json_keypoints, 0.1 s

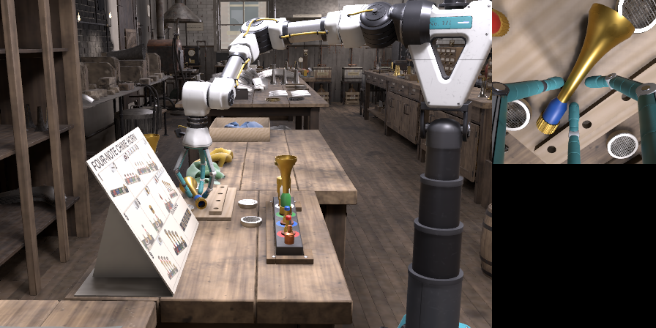R 374 -632 39, -5 -5 -100, -74 67 0, 35, tips 0 -23 200, 20 12 199, -22 12 199. Base. Camera 1663 237 471, -86 -47 -22, -48 88 -1
{"arm": {"points": [379.2, -626.1, 159.1, 393.7, -650.7, 39.4, 353.4, -614.0, 39.4], "thumb": [0.0, -22.6, 199.5], "index": [20.2, 12.0, 199.1], "middle": [-21.6, 12.4, 199.0]}, "base": [0.0, 0.0, 0.000]}

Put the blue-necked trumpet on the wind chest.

{"arm": {"points": [379.3, -626.1, 159.1, 391.2, -648.4, 39.5, 356.0, -616.4, 39.4], "thumb": [0.0, -17.7, 199.5], "index": [17.2, 10.0, 199.1], "middle": [-18.6, 10.4, 199.0]}}
